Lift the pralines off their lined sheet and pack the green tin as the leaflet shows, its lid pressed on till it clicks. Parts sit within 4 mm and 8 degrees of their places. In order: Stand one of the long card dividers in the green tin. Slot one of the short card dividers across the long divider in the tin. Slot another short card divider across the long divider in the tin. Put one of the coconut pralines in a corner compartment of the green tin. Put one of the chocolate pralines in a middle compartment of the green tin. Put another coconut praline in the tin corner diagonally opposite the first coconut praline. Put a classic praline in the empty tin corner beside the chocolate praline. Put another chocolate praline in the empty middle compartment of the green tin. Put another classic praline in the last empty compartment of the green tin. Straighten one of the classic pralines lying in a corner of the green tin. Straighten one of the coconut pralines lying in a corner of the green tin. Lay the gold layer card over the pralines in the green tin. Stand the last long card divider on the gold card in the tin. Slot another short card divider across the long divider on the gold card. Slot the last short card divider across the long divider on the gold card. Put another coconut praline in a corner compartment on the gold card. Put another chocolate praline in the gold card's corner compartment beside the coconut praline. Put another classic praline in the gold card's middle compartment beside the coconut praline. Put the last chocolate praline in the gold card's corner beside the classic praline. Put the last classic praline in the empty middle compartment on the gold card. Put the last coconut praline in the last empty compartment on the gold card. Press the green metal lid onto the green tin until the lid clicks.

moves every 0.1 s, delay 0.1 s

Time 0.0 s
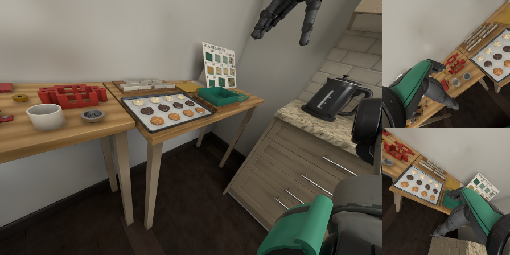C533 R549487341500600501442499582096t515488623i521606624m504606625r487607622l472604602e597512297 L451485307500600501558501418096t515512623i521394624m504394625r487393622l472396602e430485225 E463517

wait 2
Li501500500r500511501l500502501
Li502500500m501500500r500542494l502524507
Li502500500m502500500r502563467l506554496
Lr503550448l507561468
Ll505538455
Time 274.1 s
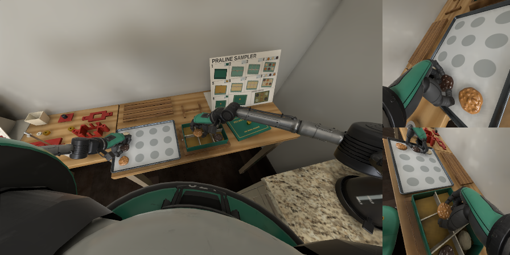C556 R507636334490599490418498557028t515516624i515576625m506544572r490541564l479539558e595563277 L413653321500600501462501407025t517482607i517426608m506457574r490459566l479461560e373539255 E508556

Rr500500498 Lr500500497
R500499501m500500499l500500499 Lt500496499i500503499m500500497l501500497
R501493502500499499500 Lm500500497r500500497
R502488505 L500500499m500500497r500500497l501500498
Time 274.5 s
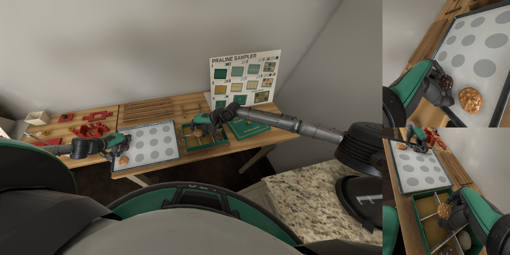C556 R507636334490599489418498557028t515516624i515576625m506544571r490540563l479539557e595563277 L413653321500600500462500407025t516481607i516425607m506456571r490460563l479461557e373539255 E508556

R507492514500499499500 L500497499
R511498521 L500493499m500500497r500499498l500499498
R511501521 L501490500
R509501517 L500488501
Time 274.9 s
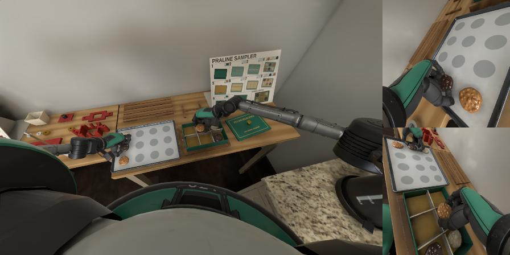C556 R511633340491599489417499556028t515516624i515576625m506544570r490540563l478539557e595561278 L413651320500600500462500407025t516481607i516425607m506456567r490459560l479460555e373538255 E508556

R505501509 L500485500
L500484500
L500490499
hold
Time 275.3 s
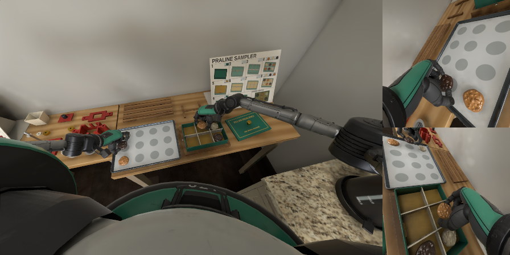C556 R512633344491599489417499556028t515516624i515576625m506544570r490540563l478539557e593562279 L413645321500600500462500407025t516481607i516425607m506456566r490459560l479460554e372532255 E508556

hold
R500499500
hold
L500499500
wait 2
R501505500
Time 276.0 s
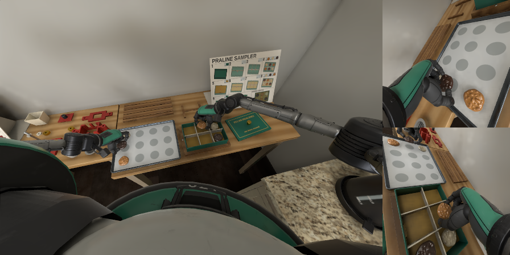C556 R512633344491599489417499556028t515516624i515576625m506544570r490540563l478539557e593562279 L413645321500600500462500407025t516481607i516425607m506456566r490459560l479460554e372531256 E508556

R502510500501500501500
R502511500
R501509500
hold
